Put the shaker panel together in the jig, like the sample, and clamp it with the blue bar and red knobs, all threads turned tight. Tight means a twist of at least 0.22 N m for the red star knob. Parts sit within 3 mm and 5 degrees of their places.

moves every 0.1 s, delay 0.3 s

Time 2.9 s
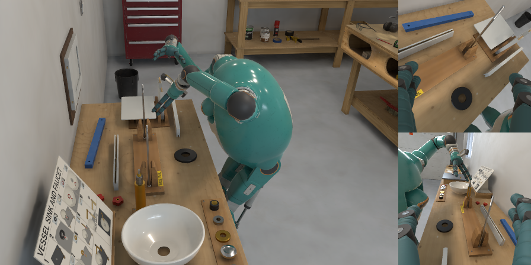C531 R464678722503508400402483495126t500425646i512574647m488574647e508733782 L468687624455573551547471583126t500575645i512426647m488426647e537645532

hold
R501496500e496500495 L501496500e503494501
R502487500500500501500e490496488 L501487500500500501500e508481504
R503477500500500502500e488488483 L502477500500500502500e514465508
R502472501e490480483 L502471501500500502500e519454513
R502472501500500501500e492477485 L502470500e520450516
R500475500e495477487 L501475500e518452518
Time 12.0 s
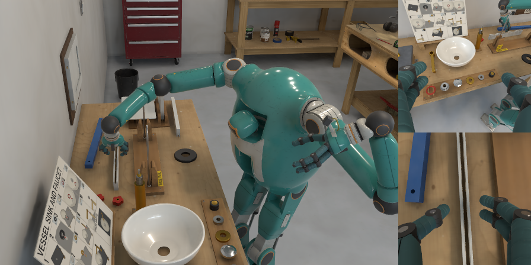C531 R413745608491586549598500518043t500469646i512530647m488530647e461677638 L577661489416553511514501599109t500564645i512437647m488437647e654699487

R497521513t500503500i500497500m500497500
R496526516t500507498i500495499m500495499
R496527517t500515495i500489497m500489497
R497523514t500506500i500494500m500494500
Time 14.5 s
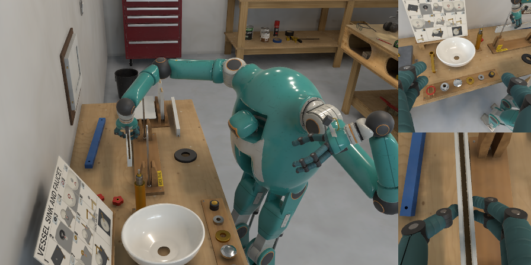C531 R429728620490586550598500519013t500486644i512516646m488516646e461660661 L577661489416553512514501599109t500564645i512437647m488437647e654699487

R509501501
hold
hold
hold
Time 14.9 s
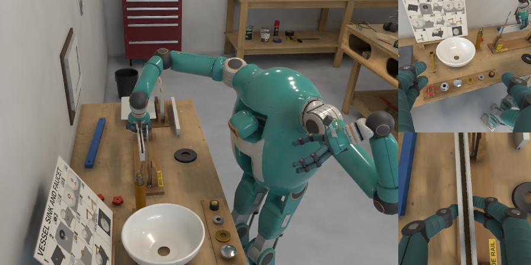C531 R440725622490586550598500519013t500486644i512516646m488516646e462656664 L577661489416553511514501599109t500564645i512437647m488437647e654699487

R500500499500501499500
R501501498500502498500
R503503498501503497500
R504504499501503497500e499499495
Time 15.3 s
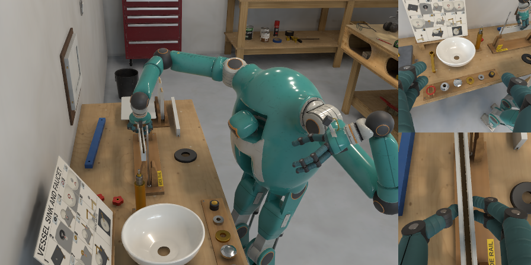C531 R440725622491586550598500519013t500486644i512516646m488516646e462657664 L577661489416553511514501599109t500564645i512437647m488437647e654699487

R506506500500504499500e500496497
R506506502500504500500e500496500
R505504504e500498502
R504502504500499500500t500521489m500480491e501499504
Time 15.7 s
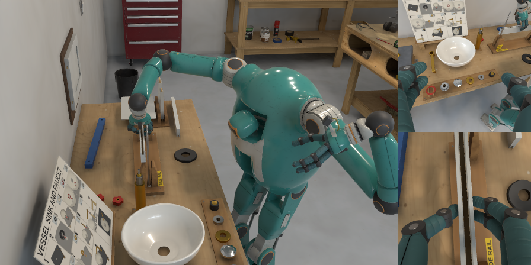C531 R441726622496586551599496515013t500486644i512516646m488516646e462656662 L577661489416553511514501599109t500564645i512437647m488437647e654699487

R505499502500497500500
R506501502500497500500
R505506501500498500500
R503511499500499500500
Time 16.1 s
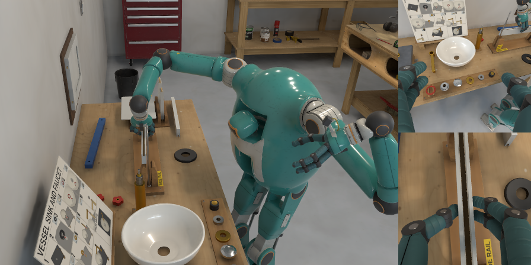C531 R443728623497586551599496513013t500486644i512516646m488516646e462656663 L577661489416553511514501599109t500564645i512437647m488437647e654699487

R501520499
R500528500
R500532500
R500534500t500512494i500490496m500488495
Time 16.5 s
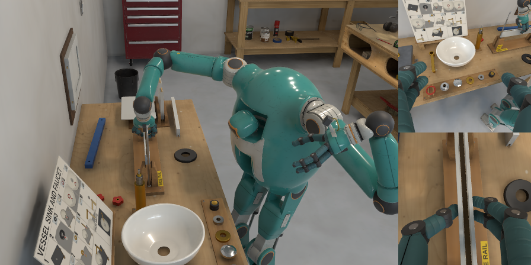C531 R445732623495586551599496516013t500486643i512516646m488516646e462658663 L577661489416553511514501599109t500564645i512437647m488437647e654699487

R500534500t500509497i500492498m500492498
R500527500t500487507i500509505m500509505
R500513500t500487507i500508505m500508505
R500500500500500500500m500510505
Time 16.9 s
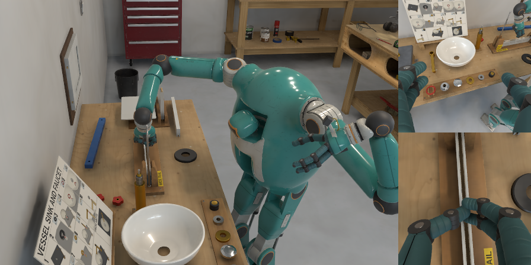C531 R445746623496586551599496516000t500499638i512504641m488504641e461666660 L577661489416553511514501599109t500564645i512437647m488437647e654699487

Rm500511506
Rm500513506
Rm500513506
Rm500514506
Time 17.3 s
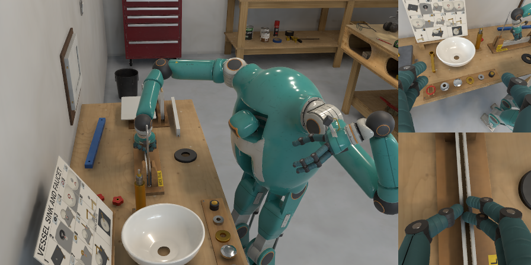C531 R445749623495586551599496516004t500487645i512511647m488505643e461667660 L577661489416553512514501599109t500564645i512437647m488437647e654699487

Rt500498500i500502500m500517506
R502499501m500519506
R503495501m500520506
R504485500t500491500i500509500m500529504
R504475497t500486500i500515500m500535501
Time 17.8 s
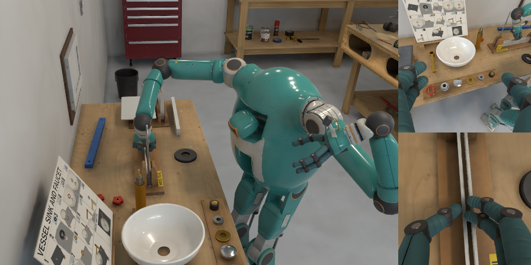C531 R444749623495586551599496516007t500486645i512513647m488507645e461667660 L577661489416553511514501599109t500564645i512437647m488437647e654699487

R507466496i500513500m500513498
R516463498m500497498
R524461501m500490498
R531463504e504477510
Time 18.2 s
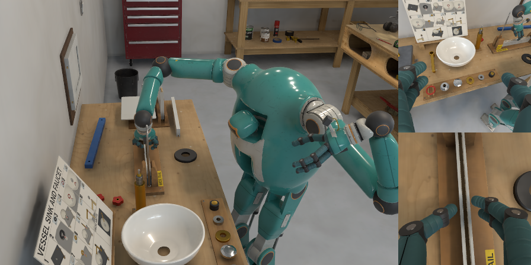C531 R446741622495586551599496516038t500475645i512523647m488537649e461662661 L577661489416553511514501599109t500564645i512437647m488437647e654699487

R535464506e505471509
R535464507m500498500e506470508
R534465507e507470506
R533467506e506476506
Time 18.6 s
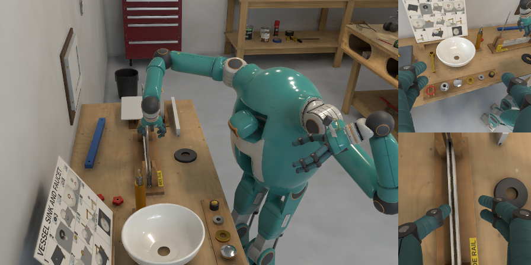C531 R457725623495586551599497516041t500471645i512528647m488529646e463652665 L577661489416553511514501599109t500564645i512437647m488437647e654699487

R527474505e505483505
R518482504
R509489502
hold
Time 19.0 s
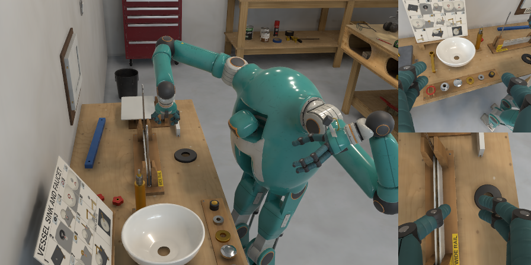C531 R471710626495586551599497516040t500471645i512528647m488528647e466642668 L577661489416553512514501599109t500564645i512437647m488437647e654699487

hold
hold
hold
hold
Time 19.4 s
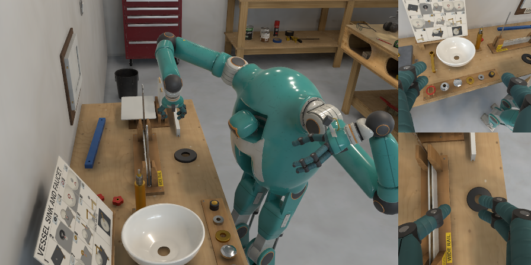C531 R475707626495586551599496516040t500471645i512528647m488528647e466640669 L577661489416553511514501599109t500564645i512437647m488437647e654699487

B500498498
B500494495
B500490492
B500486489
B500483486
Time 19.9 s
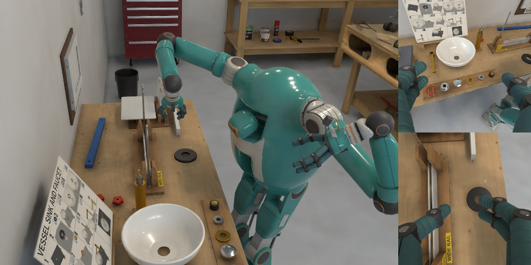C531 R475707627495586551599496515040t500471645i512528647m488528647e466640670 L576661489416553512514501599109t500564645i512437647m488437647e652699487

B500480483
B499477480
B499474478
B499471476
